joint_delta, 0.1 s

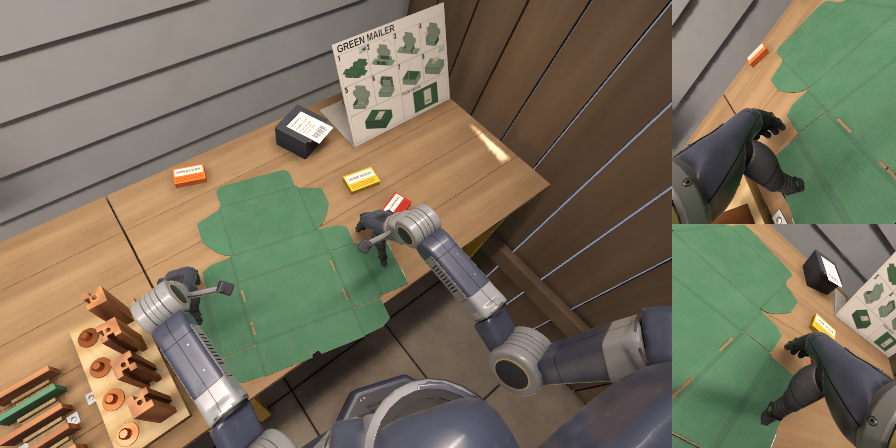R joints -57 30 36 73 -23 -68 11, 506 46 52, -12 -2 -99, 97 19 -12, 96, tips 15 -12 123, 21 106 124, 4 106 125, -13 107 122, -28 104 102. L joints 76 36 -55 72 42 -66 -26, 471 479 51, -12 0 -99, -99 -2 12, 83, tips 15 2 124, 21 -95 125, 4 -96 125, -12 -96 122, -28 -97 106. Torso joints 681. Base. Camera 125 315 896, 47 -20 -86, -28 -96 7

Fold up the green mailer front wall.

R499499500504501497499500t500500500i500500500r500500500 L503498499506498497501501t500501501i500500500m500499500r500500500l500500500 B500500500
